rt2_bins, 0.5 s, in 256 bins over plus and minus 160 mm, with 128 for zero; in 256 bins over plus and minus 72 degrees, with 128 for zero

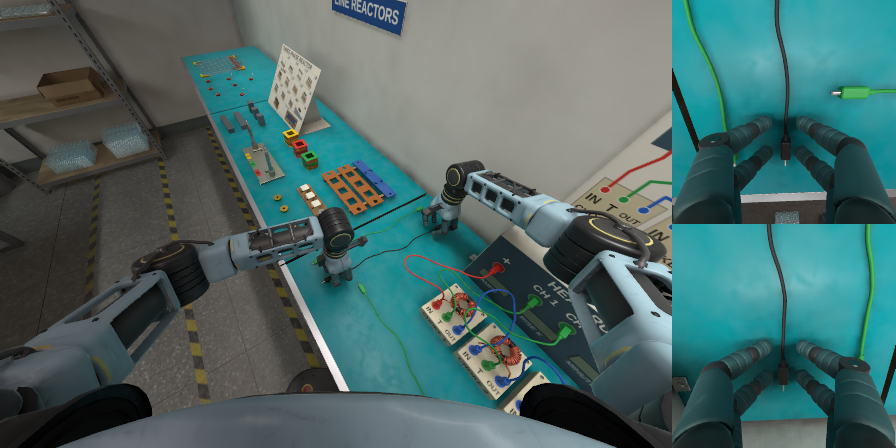R 575 -332 26, -1 0 -100, 89 46 0, 24, tips 19 -20 131, 19 20 131, -19 20 131, -19 -20 131. L 409 0 25, 0 0 -100, -89 -45 0, 24, tips 19 20 131, 19 -20 131, -19 -20 131, -19 20 131. Base. Head 0 53. Camera 129 -1 630, 60 0 -80, 0 -100 0

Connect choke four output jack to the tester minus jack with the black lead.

0 128 128 123 128 128 128 238 128 136 128 128 122 128 128 121 128 128 135 128 128 128 123 128 128 128 243 128 120 128 128 135 128 128 135 128 128 121 128 128 128 128 128 128
